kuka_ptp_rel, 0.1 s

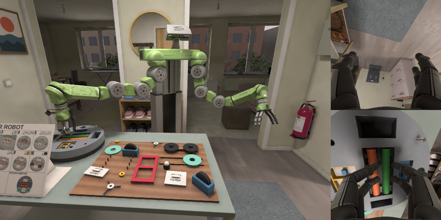R joints 85 55 31 16 119 136 -115, 87 -783 102, -16 7 -99, -90 39 17, 28, tips 18 -22 147, 18 22 147, -18 22 147, -18 -22 146. L joints 37 11 40 68 155 129 -5, 550 455 34, 41 -14 -90, 32 95 0, 126, tips 18 74 147, 18 -74 147, -18 -74 147, -18 74 147. Torso joints 598. Base. Camera 1118 -730 506, -82 48 -31, 51 86 -1

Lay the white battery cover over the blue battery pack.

R: PTP_REL {A1 -0.39, A2 -1.98, A3 3.65, A4 -0.71, A5 -1.35, A6 1.86, A7 -1.10}
R: GRIP(28.5)
